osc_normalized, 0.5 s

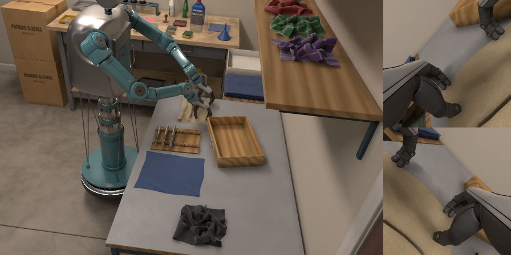R 594 -75 816, 2 0 -100, 100 8 2, 46, tips 15 16 124, 21 77 125, 4 76 125. L 596 96 815, 1 0 -100, -100 7 -1, 45, tips 15 -16 124, 21 -77 126, 4 -77 125. Base. Camera 683 -1730 1960, -7 80 -59, 99 13 6

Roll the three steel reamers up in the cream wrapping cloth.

[-0.039, 0.000, 0.001, 0.000, 0.000, 0.000, 0.39, -0.004, 0.025, 0.000, 0.000, -0.045, 0.000, 0.000, -0.045, 0.000, -0.037, 0.001, -0.002, 0.000, 0.000, 0.000, 0.40, -0.001, -0.027, 0.000, 0.000, 0.052, 0.000, 0.000, 0.045, 0.000, 0.000, 0.000, 0.000]
